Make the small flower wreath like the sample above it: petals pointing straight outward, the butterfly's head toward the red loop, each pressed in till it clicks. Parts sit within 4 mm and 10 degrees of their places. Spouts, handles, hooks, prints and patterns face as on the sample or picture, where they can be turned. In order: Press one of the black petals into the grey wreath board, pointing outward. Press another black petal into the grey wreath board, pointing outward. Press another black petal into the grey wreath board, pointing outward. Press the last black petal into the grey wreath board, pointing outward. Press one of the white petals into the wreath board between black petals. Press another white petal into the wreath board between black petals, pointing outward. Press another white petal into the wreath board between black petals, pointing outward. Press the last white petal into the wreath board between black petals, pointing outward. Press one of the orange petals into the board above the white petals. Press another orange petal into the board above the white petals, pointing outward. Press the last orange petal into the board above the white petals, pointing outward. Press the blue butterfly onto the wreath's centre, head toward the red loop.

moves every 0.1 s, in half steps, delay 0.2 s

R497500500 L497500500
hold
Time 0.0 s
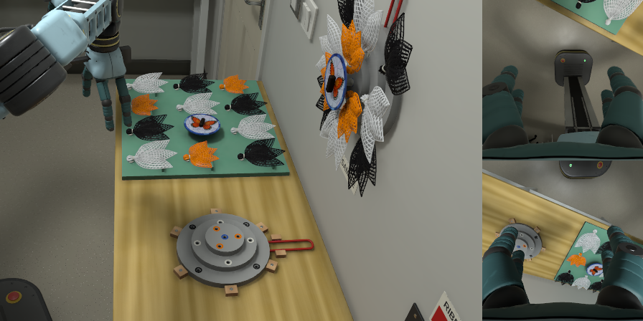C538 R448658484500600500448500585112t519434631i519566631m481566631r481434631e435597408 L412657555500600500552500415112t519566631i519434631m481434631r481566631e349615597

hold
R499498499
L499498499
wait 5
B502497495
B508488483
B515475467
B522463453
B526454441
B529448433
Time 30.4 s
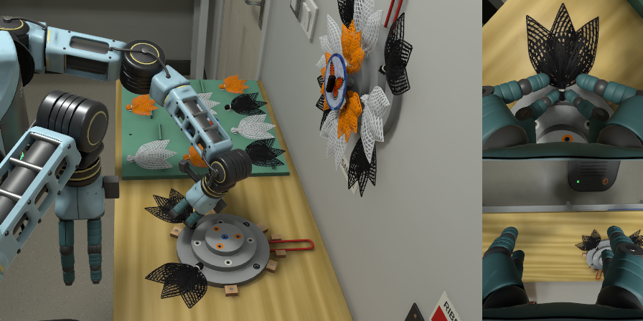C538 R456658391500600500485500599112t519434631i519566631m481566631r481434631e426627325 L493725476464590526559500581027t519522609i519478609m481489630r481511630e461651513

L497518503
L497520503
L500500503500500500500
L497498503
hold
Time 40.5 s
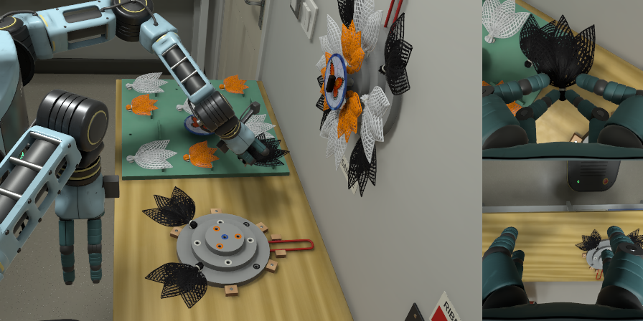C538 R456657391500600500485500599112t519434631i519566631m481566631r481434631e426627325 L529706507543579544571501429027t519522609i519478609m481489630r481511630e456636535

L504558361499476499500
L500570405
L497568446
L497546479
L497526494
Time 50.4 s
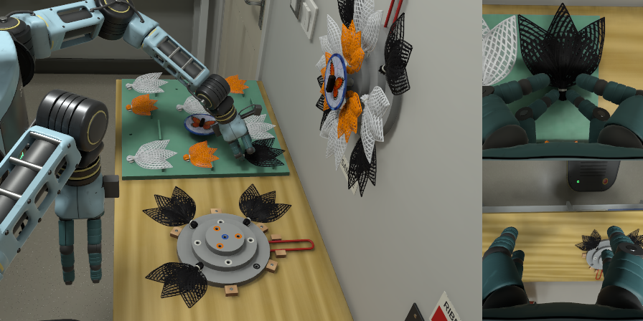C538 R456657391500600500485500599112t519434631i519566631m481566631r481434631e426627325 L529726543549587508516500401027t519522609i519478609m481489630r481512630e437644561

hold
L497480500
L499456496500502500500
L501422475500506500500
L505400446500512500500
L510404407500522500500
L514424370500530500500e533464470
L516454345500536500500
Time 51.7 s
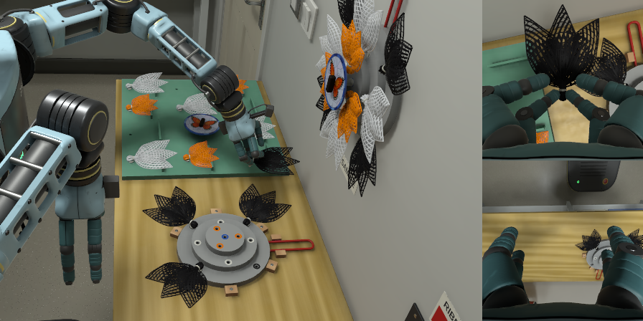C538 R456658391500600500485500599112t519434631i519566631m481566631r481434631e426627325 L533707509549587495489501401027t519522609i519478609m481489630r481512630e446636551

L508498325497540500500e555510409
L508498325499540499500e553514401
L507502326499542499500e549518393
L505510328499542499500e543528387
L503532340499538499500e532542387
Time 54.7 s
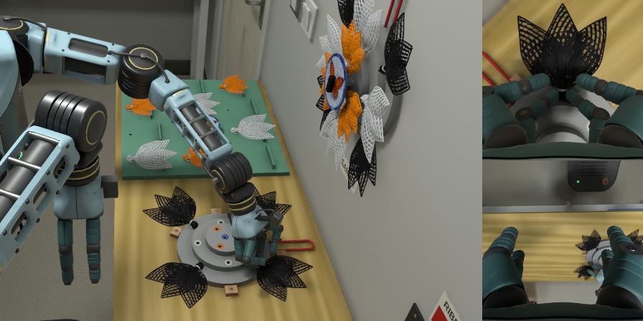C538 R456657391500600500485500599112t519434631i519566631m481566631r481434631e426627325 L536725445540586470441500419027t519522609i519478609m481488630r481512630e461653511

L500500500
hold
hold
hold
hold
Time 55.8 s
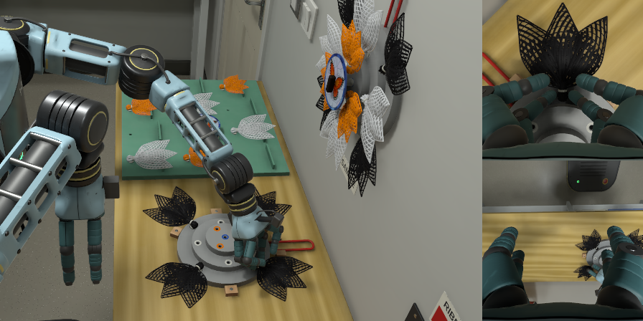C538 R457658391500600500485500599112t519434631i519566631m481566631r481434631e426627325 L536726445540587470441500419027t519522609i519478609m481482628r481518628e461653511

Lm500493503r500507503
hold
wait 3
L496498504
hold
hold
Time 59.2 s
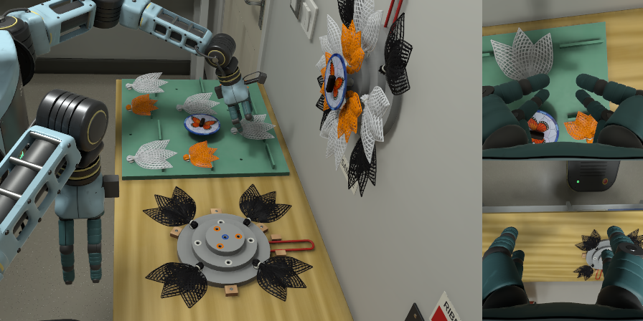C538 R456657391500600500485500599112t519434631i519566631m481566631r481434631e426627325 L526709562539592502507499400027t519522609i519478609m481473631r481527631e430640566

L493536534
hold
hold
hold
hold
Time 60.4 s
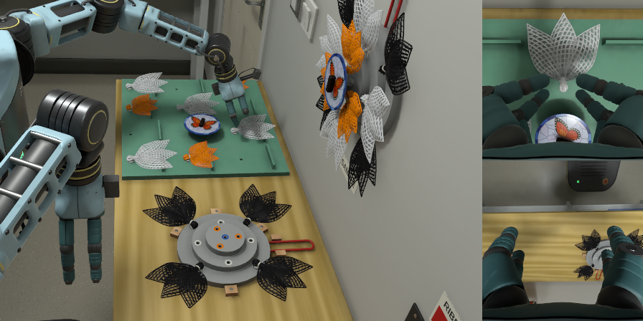C538 R456657391500600500485500599112t519434631i519566631m481566631r481434631e426627325 L524716574537593506515500401027t519522609i519478609m481473631r481527631e430642566

hold
L499514499
L500530497
L501544499500498500500
L501548499
L499544499
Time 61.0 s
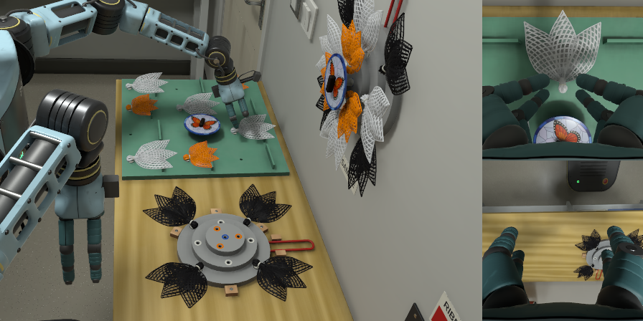C538 R456657391500600500485500599112t519434631i519566631m481566631r481434631e426627325 L525721573537593506515500401027t519522609i519478609m481473631r481527631e431644565

L499532499
L499518499
hold
hold
hold
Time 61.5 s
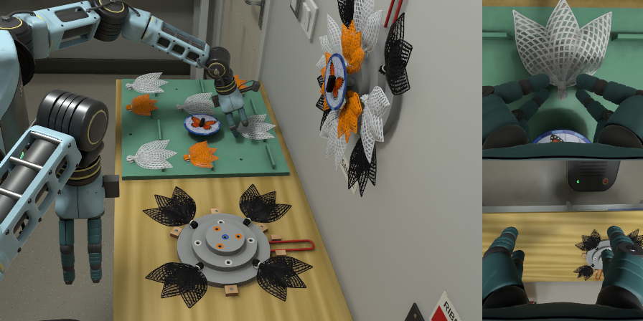C538 R456657391500600500485500599112t519434631i519566631m481566631r481434631e426627325 L525726573537593506516500401027t519522609i519478609m481473631r481527631e433647564

hold
Lm500510501r500491501
Lm500515498r500486498
Lm500515497r500486498
Lm500516495r500485496
Lm500514496r500487497
Lm500513496r500487496
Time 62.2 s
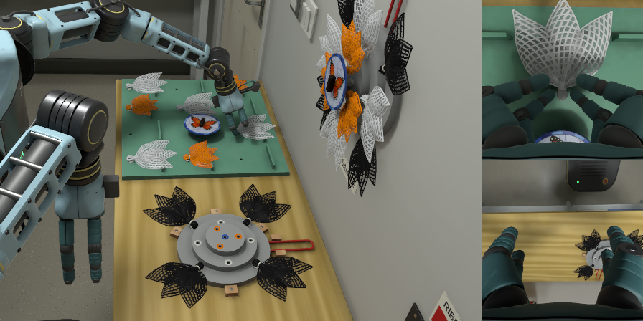C538 R456657391500600500485500599112t519434631i519566631m481566631r481434631e426627325 L525726573537593506516500401027t519522609i519478609m481486630r481515630e433647564

Lm500514495r500486495
hold
Lm500514494
hold
hold
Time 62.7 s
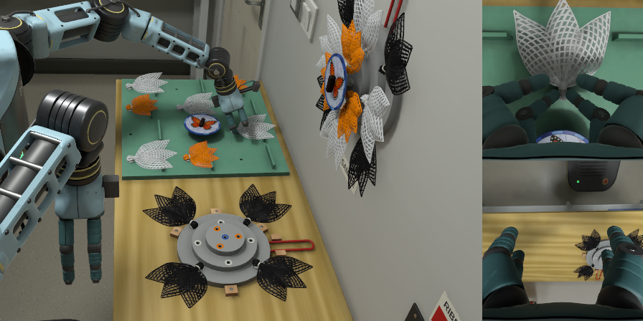C538 R456657391500600500485500599112t519434631i519566631m481566631r481434631e426627325 L525726573537593506516500401027t519522609i519478609m481489630r481512630e433647564

L499480499
L499456496
L500420479
L501396453
L506398411
L509418376
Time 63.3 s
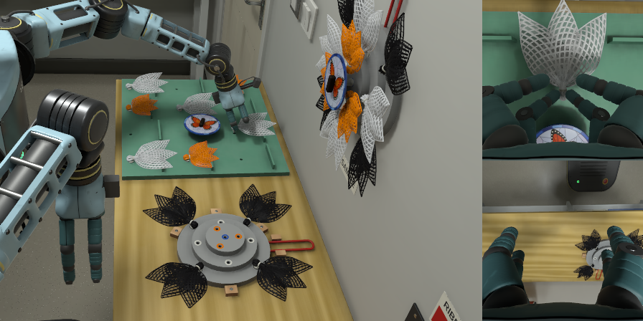C538 R456657391500600500485500599112t519434631i519566631m481566631r481434631e426627325 L525717571537593506516500401027t519522609i519478609m481490630r481512630e431643565

L513448348e529466479
L513472334e545472467
L514486328e551478458
L512494326e559482449
L512496326
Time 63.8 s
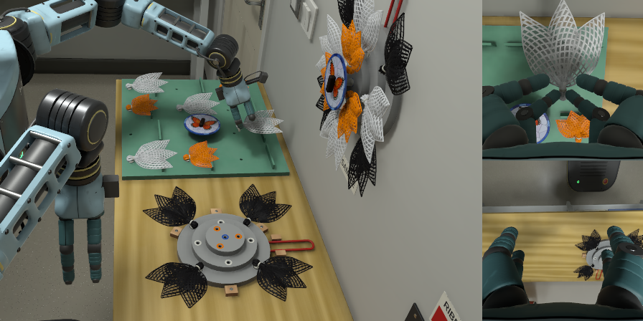C538 R456657391500600500485500599112t519434631i519566631m481566631r481434631e426627325 L527707547537593506516500401027t519522609i519478609m481490630r481512630e436636562

L511498325
L512498326
L511500325
L511500325
L512500324
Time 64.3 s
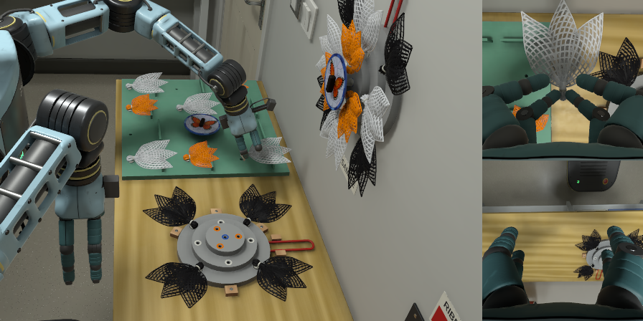C538 R456657391500600500485500599112t519434631i519566631m481566631r481434631e426627325 L530706514537593506516500401027t519522609i519478609m481490630r481511630e448634548

L512498326
L514502328
L510520339e543520369
L508540355499502499500
L505554398
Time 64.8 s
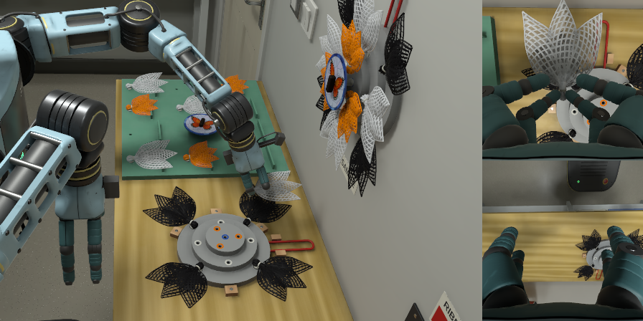C538 R456658391500600500485500599112t519434631i519566631m481566631r481434631e426627325 L533707480537593506516500401027t519522609i519478609m481490630r481511630e460637526

L503556441
L500542476
hold
L497510500
hold
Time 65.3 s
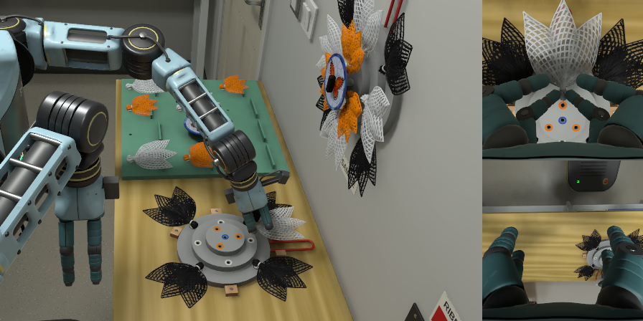C538 R456658391500600500485500599112t519434631i519566631m481566631r481434631e426626325 L534716463537593506515500401027t519522609i519478609m481490630r481511630e462642513

hold
hold
hold
hold
L497498506
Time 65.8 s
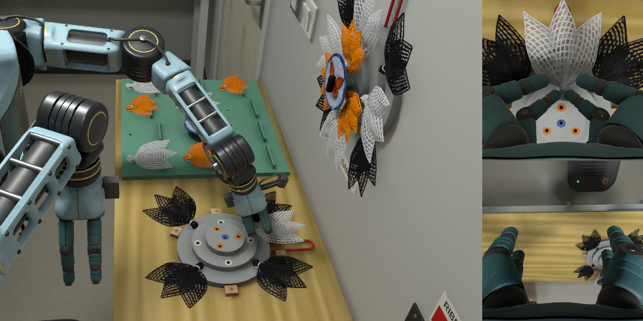C538 R456658391500600500485500599112t519434631i519566631m481566631r481434631e426627325 L534717463537593506515500401027t519522609i519478609m481490630r481511630e462642513

hold
L497498506
hold
hold
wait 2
L499504501
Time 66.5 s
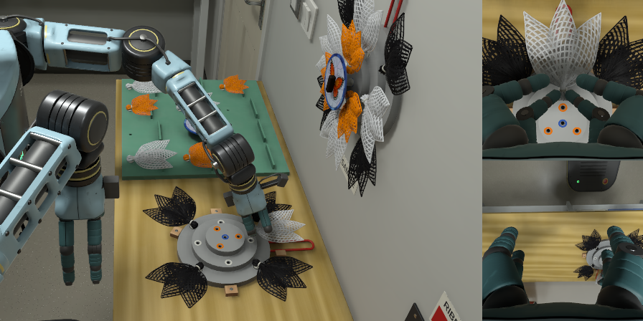C538 R456658391500600500485500599112t519434631i519566631m481566631r481434631e426627325 L534716464537593506515500401027t519522609i519478609m481490630r481511630e462642513

L497508500500502500500
L497512500
L497514500
L499516501
L499516501
L497514503
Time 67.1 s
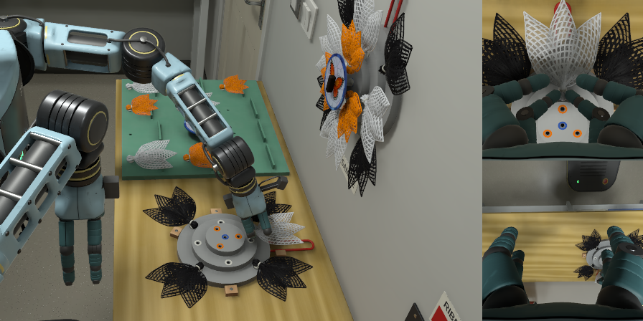C538 R456658391500600500485500599112t519434631i519566631m481566631r481434631e426627325 L534719464537593505514500401027t519522609i519478609m481490630r481511630e462644513

L497514503
L497514503
L499514501
L499514501
L499518501
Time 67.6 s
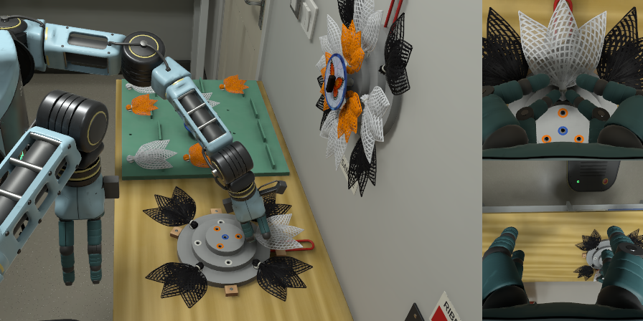C538 R456657391500600500485500599112t519434631i519566631m481566631r481434631e426627325 L534722464537593505514500401027t519522609i519478609m481490630r481512630e462645512

L499522501
L499524501
L500500503
hold
hold
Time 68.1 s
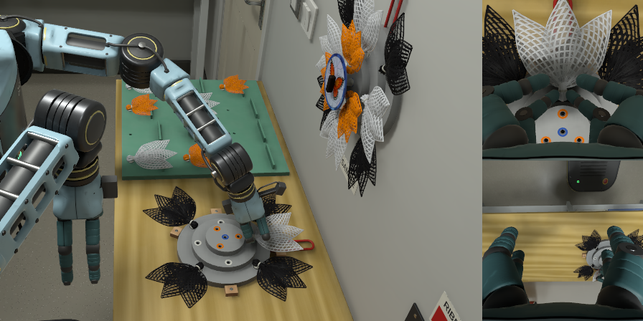C538 R456657391500600500485500599112t519434631i519566631m481566631r481434631e426627325 L533722464537593505514500401027t519522609i519478609m481489629r481512629e462646512

hold
hold
hold
L499502501m500493500r500508500
Lm500493498r500508499
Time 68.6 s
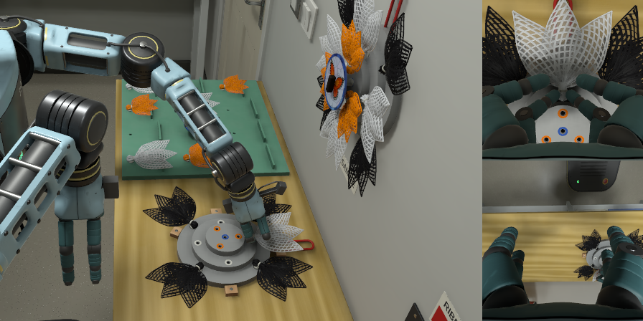C538 R456657391500600500485500599112t519434631i519566631m481566631r481434631e426627325 L534722464537593505514500401027t519522609i519478609m481489630r481512630e462646512

Lm500493498r500507498
Lm500492498r500509498
Lm500488501r500510501
Lm500491503r500508502
Lr500504503
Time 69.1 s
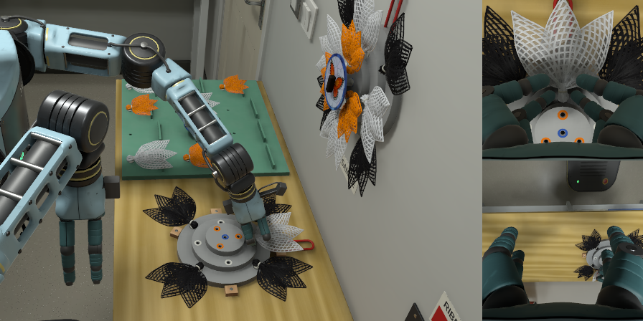C538 R456658391500600500485500599112t519434631i519566631m481566631r481434631e426627325 L534722464537593505514500401027t519522609i519478609m481477628r481524629e462646512

hold
hold
L499478501
L495456507
L486430532
L473418565
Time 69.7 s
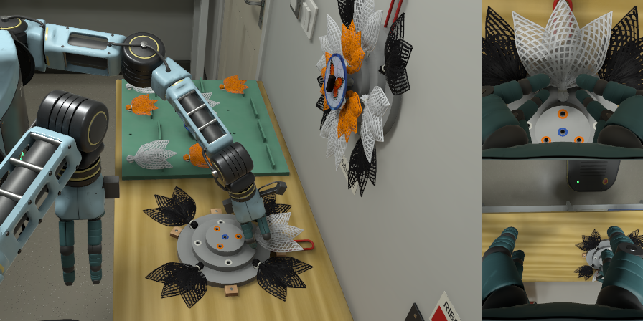C538 R456658391500600500485500599112t519434631i519566631m481566631r481434631e426627325 L534720464537593505514500401027t519522609i519478609m481473631r481527631e462644513

L457432604500500503500
L446454636
L439478656
L433490664
L431496665498498504500
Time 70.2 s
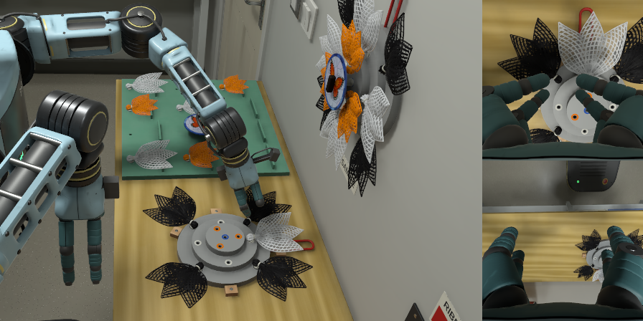C538 R456658391500600500485500599112t519434631i519566631m481566631r481434631e426627325 L527709482537593505514500401027t519522609i519478609m481473631r481527631e457635534

L430498667e408490625
L431500668500500506500e400492613
L431502668
L431502668
L430502667501500504500
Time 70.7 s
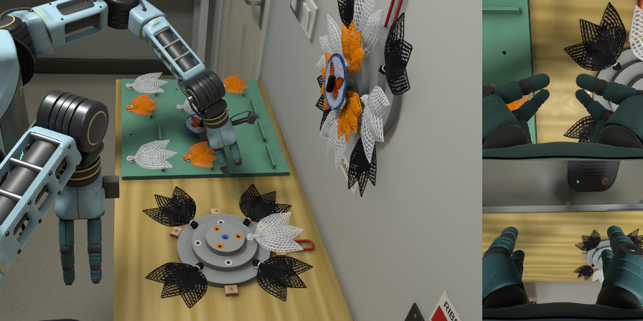C538 R456657391500600500485500599112t519434631i519566631m481566631r481434631e426627325 L515708514535593505514500401027t519522609i519478609m481473631r481527631e439633558

L430502667
L430502667500498506500
L433500667
L433500667
L433500667
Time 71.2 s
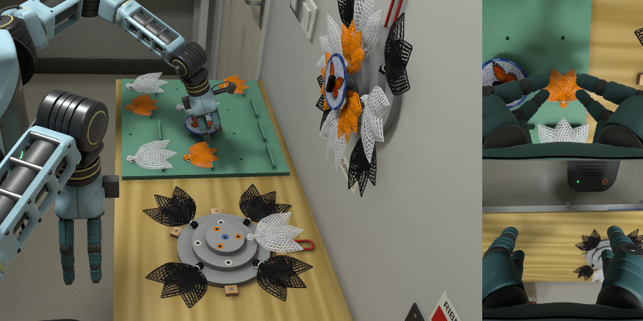C538 R456657391500600500485500599112t519434631i519566631m481566631r481434631e426627325 L501708549533594504515499401027t519522609i519478609m481473631r481527631e416636572

L431500665500500503500
L433500664
L433502661501500504500
L435512657
L440526644
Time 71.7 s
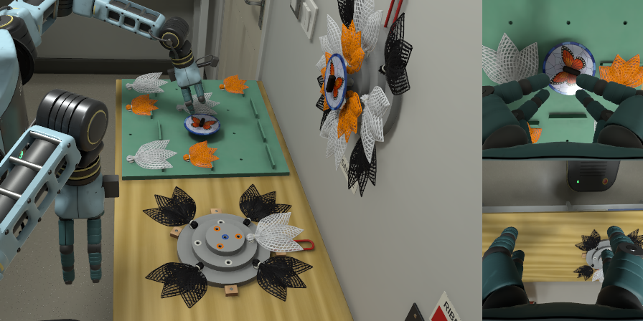C538 R456657391500600500485500599112t519434631i519566631m481566631r481434631e426627325 L490709578532595504514499401027t519522609i519478609m481473631r481527631e398641576

L455540606
L471546567
L486536532
L494520511
hold
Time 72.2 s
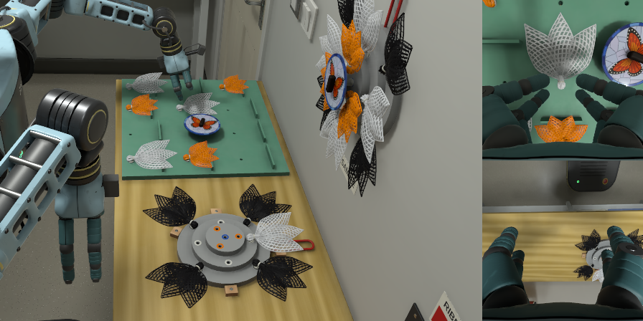C538 R456657391500600500485500599112t519434631i519566631m481566631r481434631e426627325 L482716599531595504515499401027t519522609i519478609m481473631r481527631e394642576

hold
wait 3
L500500497
L500498494
hold
hold
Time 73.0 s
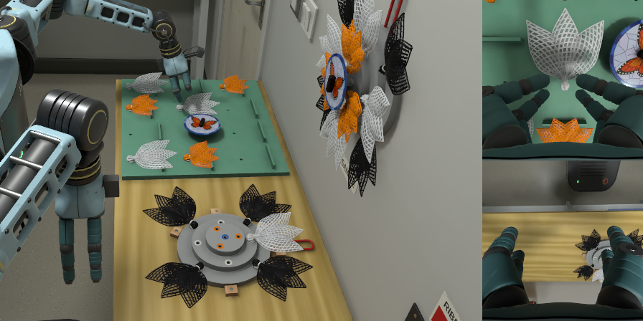C538 R456657391500600500485500599112t519434631i519566631m481566631r481434631e426627325 L482717599531595505515500401027t519522609i519478609m481473631r481527631e395642576

hold
hold
L500514497500498500500
L503530494
L503544494
L500550494500498500500
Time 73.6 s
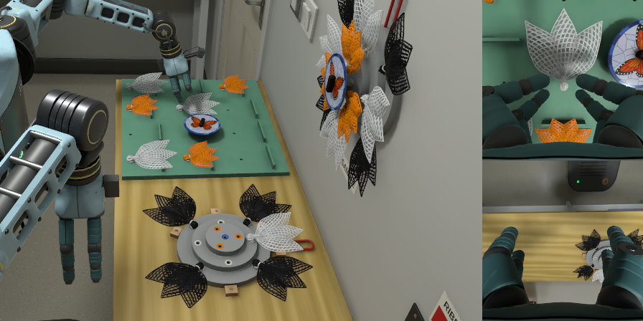C538 R456657391500600500485500599112t519434631i519566631m481566631r481434631e426627325 L483717598531595505515500401027t519522609i519478609m481473631r481527631e395643576

L500542497500498500500
L499532499
hold
hold
L499502499
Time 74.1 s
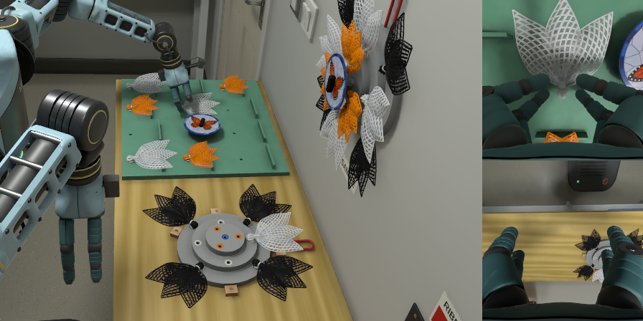C538 R456657391500600500485500599112t519434631i519566631m481566631r481434631e426627325 L483726598530595505516500401027t519522609i519478609m481473631r481527631e398643576

hold
hold
hold
Lm500509501r500491501
Lm500514498r500486498
Lm500514498r500485497
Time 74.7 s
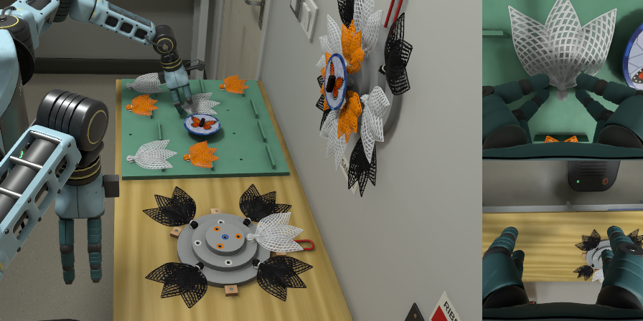C538 R456657391500600500485500599112t519434631i519566631m481566631r481434631e426627325 L483727598530595505516500401027t519522609i519478609m481476631r481524631e399643576

Lm500515496r500485496
Lm500513497r500486496
Lm500513496r500487496
Lm500514495r500486495
hold
hold
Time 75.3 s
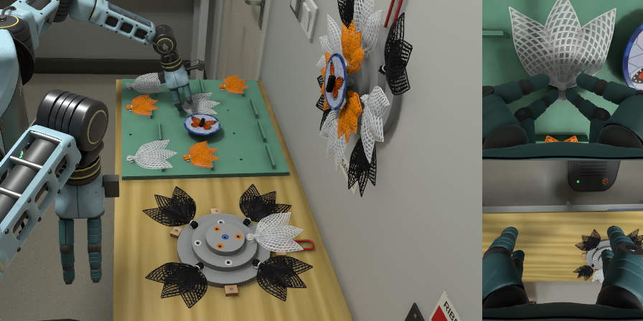C538 R456657391500600500485500599112t519434631i519566631m481566631r481434631e426627325 L483726598530595505516500401027t519522609i519478609m481488630r481511630e399643576

L499478499
L499452493
L507418472500506500500
L515394443500516500500
L529400404500528500500
L539420370500538500500
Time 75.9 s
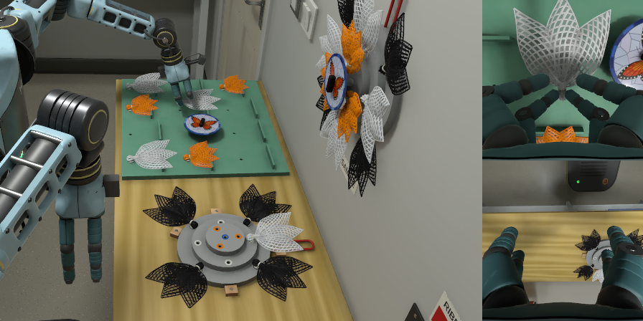C538 R456657392500600500485500599112t519434631i519566631m481566631r481434631e426627325 L484717594531595504514500401027t519522609i519478609m481488630r481511630e395642576

L544450343500544500500
L548472329500548500500
Re500500500 L548486324499550501500e563484494
L546494322499550501500e575484491
L544498322499550501500e586482484
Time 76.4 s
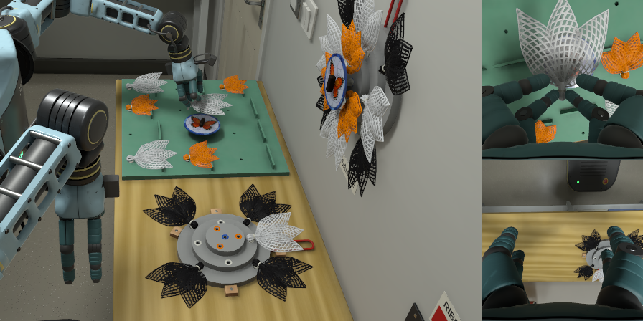C538 R456657391500600500485500599112t519434631i519566631m481566631r481434631e426627325 L492707566531595496487500401027t519522609i519478609m481488630r481511630e401641576

L542500321499550499500e592486479
L541498319499552499500e602486469
L540498318497552500500e604484462
L538498319497552500500
L538500319497552500500
